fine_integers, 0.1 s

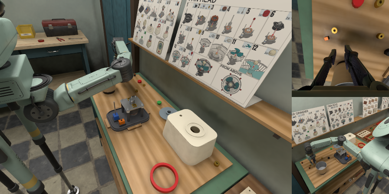R 681 372 93, -1 -1 -100, 19 -98 1, 24. Base. Camera 365 -591 615, 40 71 -58, 88 -47 3
68136,37194,9276,31195,2928,-180,2416,0,0,0

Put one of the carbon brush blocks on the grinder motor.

69101,40603,8329,30864,5643,7,2416,2,-12,0
